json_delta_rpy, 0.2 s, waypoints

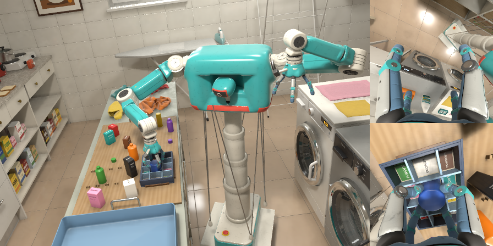R 436 -301 80, -1 0 -100, -63 -78 1, 47, tips 0 -29 123, 30 0 123, 0 31 123, -30 0 123. L 328 323 422, 0 0 -100, 0 -100 0, 126, tips 0 73 123, 73 0 123, 0 -73 123, -73 0 123. Base. Camera 1609 353 996, -82 -33 -47, -31 94 -12

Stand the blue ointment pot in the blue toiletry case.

{"right": {"position": {"x": 0.1, "y": 0.4, "z": 0.0}, "grip": 0.42, "thumb": {"thumb_x": 0.0, "thumb_y": -3.8, "thumb_z": 0.2}, "index": {"index_x": 3.7, "index_y": 0.0, "index_z": 0.2}, "middle": {"middle_x": 0.0, "middle_y": 3.7, "middle_z": 0.2}, "ring": {"ring_x": -3.8, "ring_y": 0.0, "ring_z": 0.2}}, "left": {"position": {"x": -0.2, "y": 0.0, "z": 0.1}}, "base": {"forward": 0.2, "left": 0.0, "turn_left": 0.0}}
